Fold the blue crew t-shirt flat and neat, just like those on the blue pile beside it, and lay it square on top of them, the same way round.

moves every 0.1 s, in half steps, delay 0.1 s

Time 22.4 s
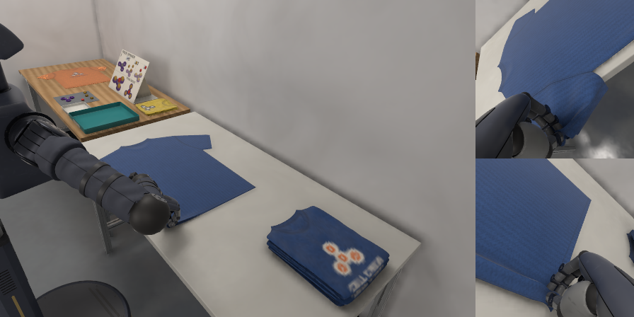C531 R441708477489599490575515564000t516543622i521557625m504558624r488554622l472555609e453626394 L333706551489599490426485435000t516455622i521441625m504444624r487447622l472445609e245631560

hold
R501494501500498503500 L501478499501500501500
R500488503498498504500 L506456500501502501500
R503486503498500504500 L510448505500502503500
R503488503497500505500 L511450509497500503500
R504488504496500504500 L515452514496500504500
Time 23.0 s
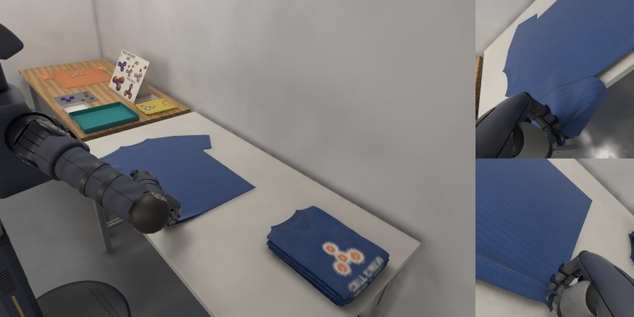C531 R441705477487598489574517565000t516543622i521557625m504558624r488554622l472555609e454625394 L335697551488599490425484435000t516455622i521441625m504444624r487447622l472445609e245629562

R507486505496500504500 L519454515496500504500
R508486506497500505500 L523454520497500503500
R509488508497500505500 L526456523498500504500
R509488508496500504500 L530458524498500504500
R509490508496500504500 L532460527497500503500
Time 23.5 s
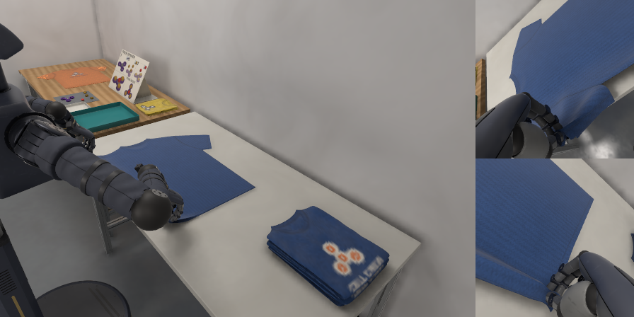C531 R443702479482597485573523564000t516543622i521557625m504558624r488554622l472555609e455624395 L340685556484598487426480436000t516455622i521441625m504444624r487447622l472445609e250628566

R511490509496500504500 L535462530496500504500e537510523
R512492511496500504500e509492513 L538466533
R512492511496500504500 L542470535497500503500
R512492511497500505500 L543472537497500503500
R513494512497500505500 L545474538498500504500
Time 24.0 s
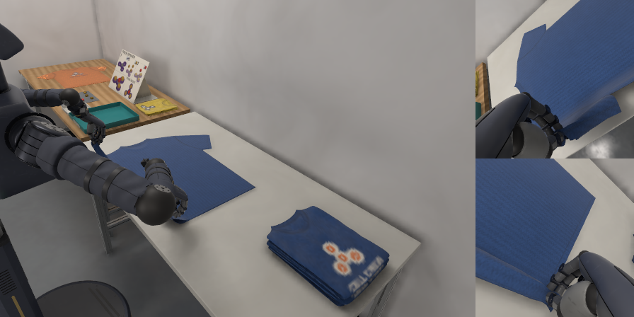C531 R446699481478596481572529563000t516543622i521557625m504558624r488554622l472555609e456622399 L351675565482597484427476436000t516455622i521441625m504444624r487447622l472445609e261632571

R513494512496500504500 L546478540498500504500
R515494511496500504500 L550484541497500503500
R513496512497500505500 L551488543497500503500
R515498514497500505500 L550492544
R515498514496500504500 L550494544499500501500
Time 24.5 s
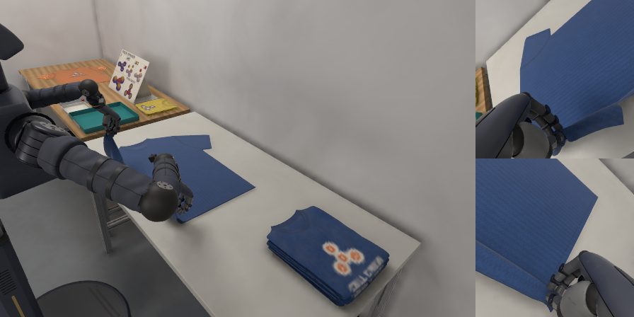C531 R449698485474594478571534562000t516543622i521557625m504558624r488554622l472555609e458623402 L364670576478596482428471437000t516455622i521441625m504444624r487447622l472445609e277636576

R516498512496500504500 L550498544497500503500
R515500514496500504500 L550502544498500504500
R515502511496500504500 L550508541498500504500
R515502511497500505500 L550510541
R513504512497500505500 L549514543499500501500
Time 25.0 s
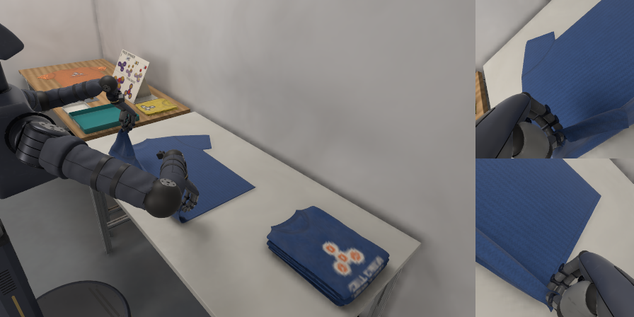C531 R454698488470592474569540560000t516544622i521557625m504557624r488554622l472555609e459624406 L377671588475594479429467438000t516455622i521441625m504444624r487447622l472445609e292637578

R513504512496500504500 L546518542499500501500
R513506512496500504500 L544522541499500501500
R512506511496500504500 L545524538498500504500
R514508509496500504500 L542528535498500504500
R512508511497500505500 L539532532499500501500
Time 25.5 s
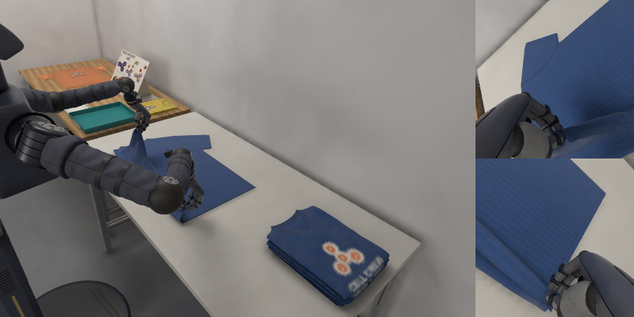C531 R457699491466589470567545559000t516544622i521557625m504557624r488554622l472555609e460625411 L390677599472593476430463439000t516455622i521441625m504444624r487447622l472445609e307637578

R511508509497500505500 L535534530499500501500
R509510508496500504500 L534538529500500503500
R508512506496500504500 L530540527500500503500
R508512506496500504500 L527542524497500503500
R508512506496500504500 L524544521
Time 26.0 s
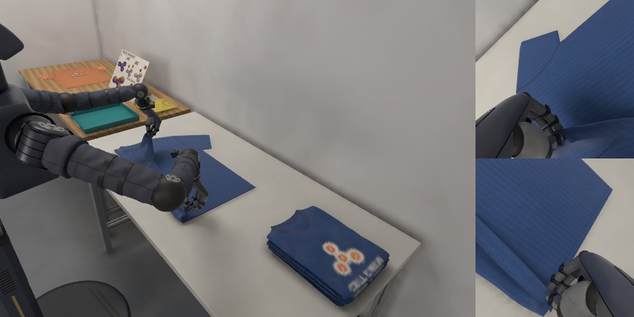C531 R460702493462586467565551557000t516544622i521557625m504557624r488554622l472555609e460627416 L399687607469592474431460440000t516455622i521441625m504444624r487447622l472445609e321637575

R505512506496500504500 L522546518499500501500
R504512504497500505500 L516548515500500503500
R503512503497500505500 L513548512500500503500
R504514502496500504500 L509550508498500504500
R501514501497500503500 L505546503
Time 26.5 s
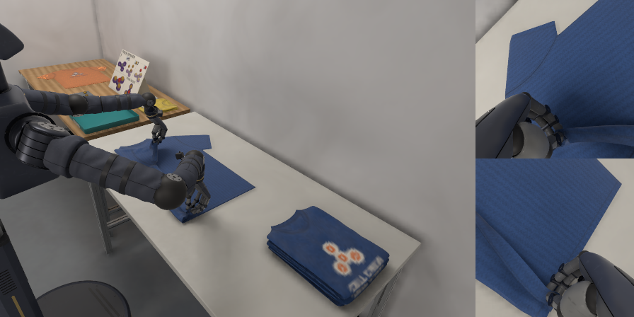C531 R461705494458583464563556555000t516544622i521557625m504557623r488554622l472555609e460629420 L404700611466590472432456441000t516455622i521441625m504444624r487447622l472445609e334636570

L503528503
R500502500499500501500 L499510501500500500500
hold
hold
hold
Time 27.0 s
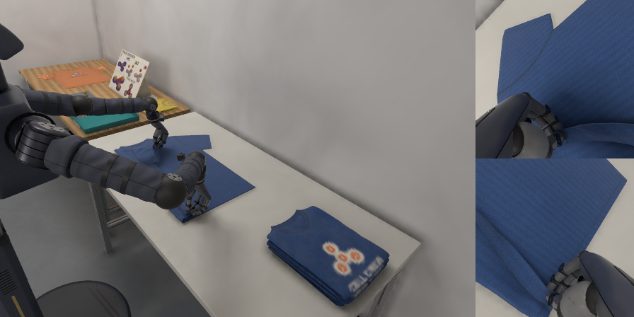C531 R461707494457582462562557554000t516544622i521557625m504557623r488554622l472555609e460630422 L404705611466589471432455442000t516455622i521441625m504444624r487447622l472445609e340635567

hold
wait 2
L489480491
L478462482499498501500e440510529
L471456480
L470456478
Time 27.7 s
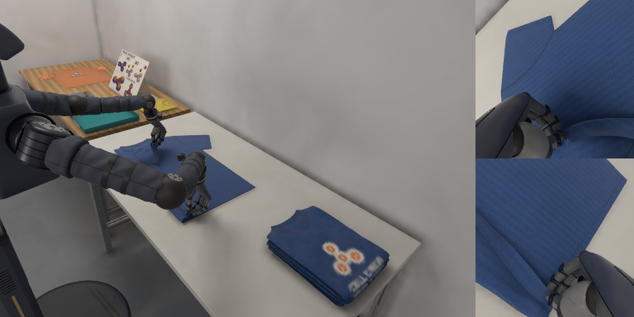C531 R461707494457582462562557554000t516544622i521557625m504557623r488554622l472555609e460630422 L401700609465589471433455441000t516455622i521441625m504444624r487447622l472445609e333637570

L468460473
L466464468
L464468468
L464468468
L462468467
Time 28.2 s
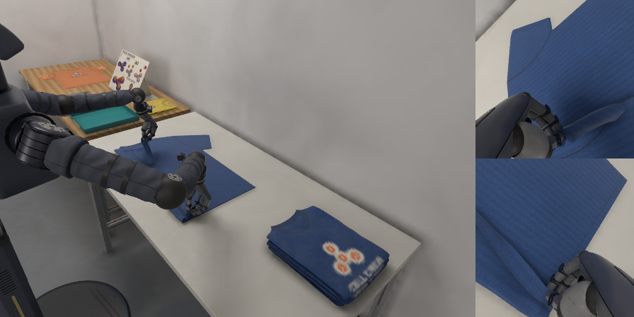C531 R461707494457582462562557554000t516544622i521557625m504557623r488554622l472555609e460630422 L392690601466589471433455441000t516455622i521441625m504444624r487447622l472445609e318639575

L464468468
L465468470
L464468468
L464468468
L466470471
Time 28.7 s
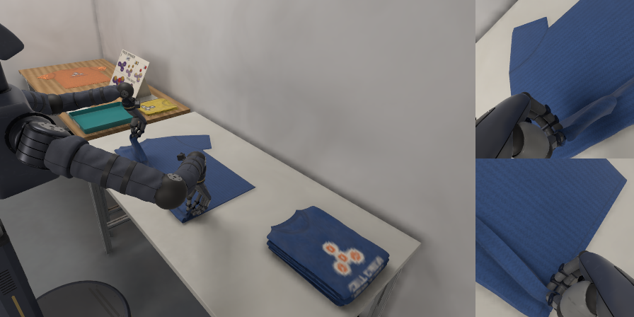C531 R461707494457582462562557554000t516544622i521557625m504557623r488554622l472555609e460630422 L382681593466589471433455441000t516455622i521441625m504444624r487447622l472445609e305640577

L478480482
hold
hold
hold
hold
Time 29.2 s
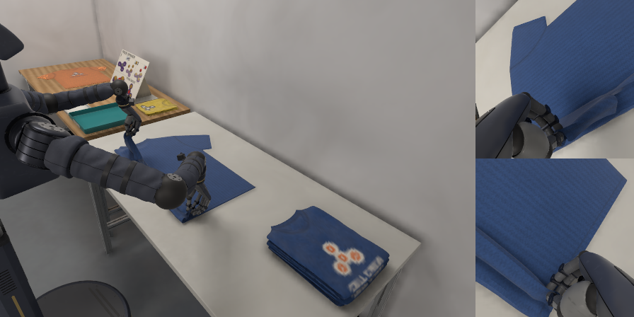C531 R461707494457582462562557554000t516544622i521557625m504557623r488554622l472555609e460630422 L378678589465589470433454441000t516455622i521441625m504444624r487447622l472445609e301639578

hold
hold
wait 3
L499498499
L487488488500500497500e481492503
L474476477502500496500
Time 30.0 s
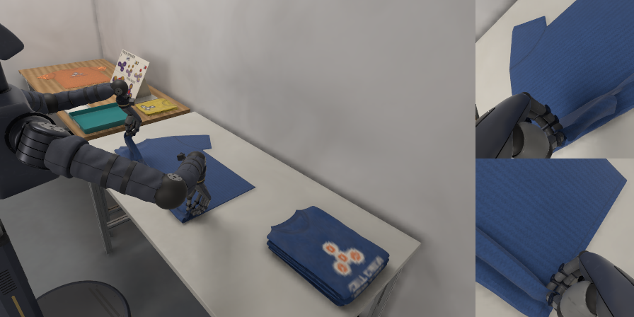C531 R461707494457582462562557554000t516544622i521557625m504557623r488554622l472555609e460630422 L378678589465589470433454441000t516455622i521441625m504444624r487447622l472445609e301639578

L468470473503500495500
L468468473503500495500
L469468474503500497500
L470470476503500497500
L469470474502500496500
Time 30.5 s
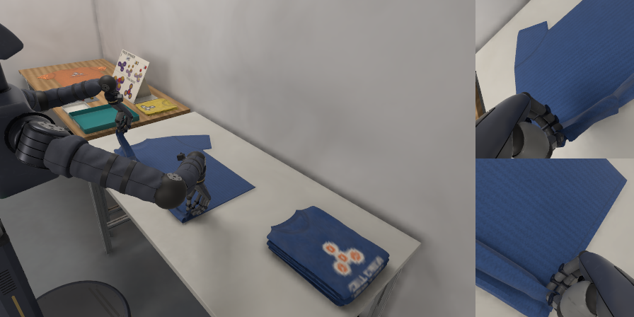C531 R461707494457582462562557554000t516544622i521557625m504557623r488554622l472555609e460630422 L371670583469591473431459440000t516455622i521441625m504444624r487447622l472445609e291637578

L472472474502502496500
L481482485
L493494495500500500500r500501500
hold
hold
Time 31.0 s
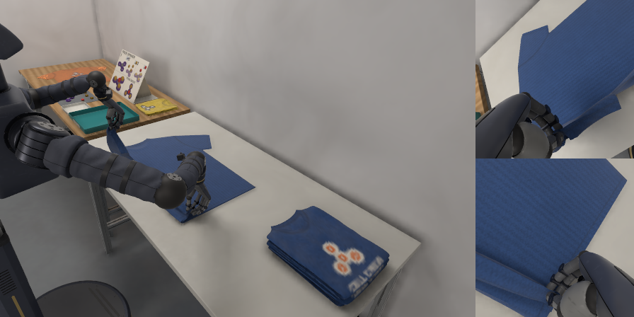C531 R461707494457582462562557554000t516544622i521557625m504557623r488554622l472555609e460630422 L365665578472593475430462440000t516455622i521441625m504444624r487447622l472445609e285635578

hold
hold
hold
hold
hold
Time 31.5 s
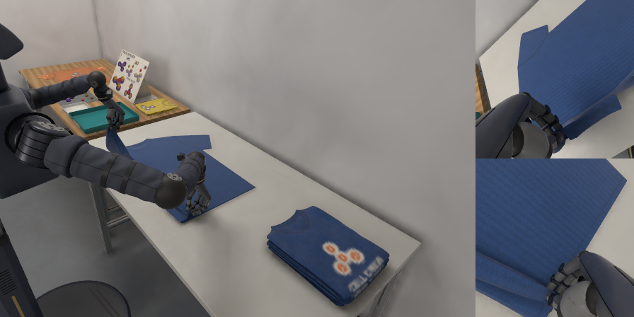C531 R461707494457582462562557554000t516544622i521557625m504557623r488554622l472555609e460630422 L365665578472593475430462440000t516455622i521441625m504444624r487448622l472445609e285635578

hold
L513514512
L527528524
L532534527499500501500
L532534527
L532536527500500503500
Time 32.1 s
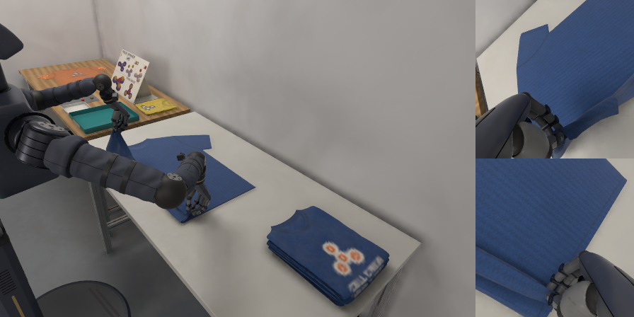C531 R461707494457582462562557554000t516544622i521557625m504557623r488554622l472555609e460630422 L370670582471592474430461440000t516455622i521441625m504444624r487448622l472445609e289637578

L530534527
L531534526500500500500
L532534527500500500500
L532534527499500501500
L532534527
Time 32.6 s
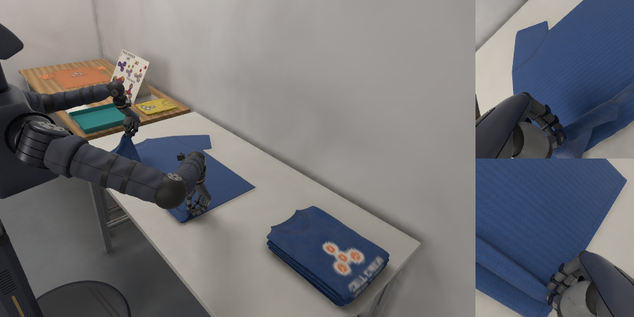C531 R461707494457582462562557554000t516544622i521557625m504557623r488554622l472555609e460630422 L379679589469591473431459440000t516455622i521441625m504444624r487448622l472445609e298640577

L532534527500500500500
L530534527
L530534527500500500500
L532534527500500503500
L532534527
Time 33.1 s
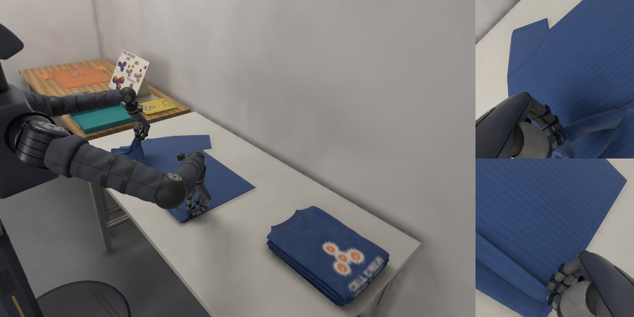C531 R461707494457582462562557554000t516544622i521557625m504557623r488554622l472555609e460630422 L387689597468591472431458441000t516455622i521441625m504444624r487448622l472445609e308641576

L532534527500500500500
L531534526500500500500
L532534527500500500500
L532534527500500500500
L532534527499500501500
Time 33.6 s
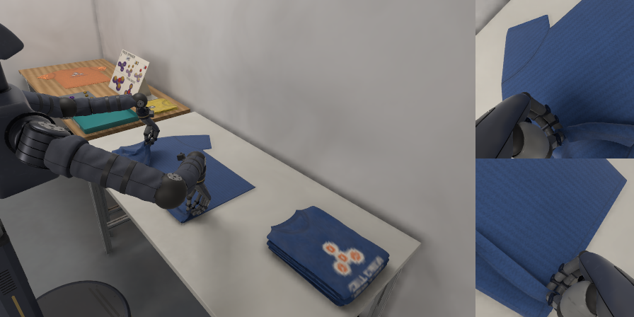C531 R461707494457582462562557554000t516544622i521557625m504557623r488554622l472555609e460630422 L396698605467590471432456442000t516455622i521441625m504444624r487448622l472445609e322641573

L532534527
L530532524501500501500
L519518515
L505504506
hold
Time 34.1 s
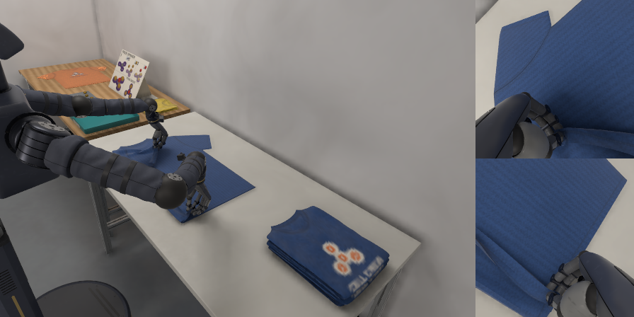C531 R461707494457582462562557554000t516544622i521557625m504557623r488554622l472555609e460630422 L404706611465589470433454442000t516455622i521441625m504444624r487448622l472445609e340635566

hold
hold
hold
L501500499
hold
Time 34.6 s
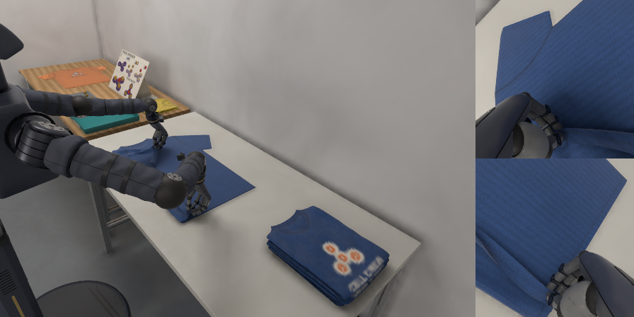C531 R461707494457582462562557554000t516544622i521557625m504557623r488554622l472555609e460630422 L403706611465589470433455442000t516455622i521441625m504444624r487448622l472445609e340636567

R501500501 L500500500
R507502505 L501502501501498499500
R511504506 L503504503
R512504508 L503504503501500499500
R509502508t503523489i499485494m501495498l500501500 L505500503t503477488i499517493r500499500
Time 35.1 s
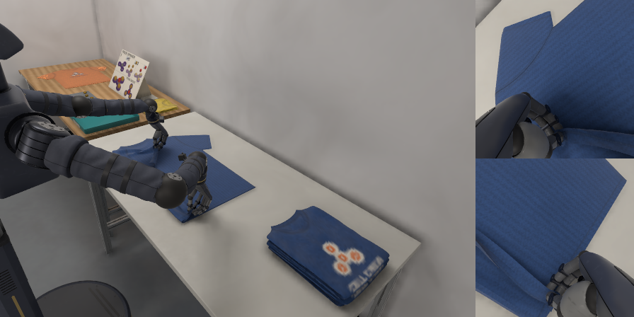C531 R462708495457582462562557554000t516544622i521557625m504557623r488554622l472555609e460630423 L404707611466589471433455441000t516455622i521441625m504444624r487448622l472445609e340636566

R504498504501500499500t501510496i499491497m500498500r500503500l500503500 L503498503501500499500t501490496i500510497m500502499r500496500l500497500
R501496501t500491501i500503500m500506501r500508500l500508500 Lt499510501i500498499m500493500r500492499l500492500
R501496501501500499500t499485502i500507500m500508501r500511500l500508500 L500498500501500499500t499516502i500494500m500491501r500492499l500489500
R501496501501500499500t499483502i500508500m500509501l500508500 L503496500502500496500t499517502m500491501r500491500l500493500
R501496501t499485502i500511501m500509501r500509500l500509500 L501496501t499516501i500490501m500491501r500490501l500491500
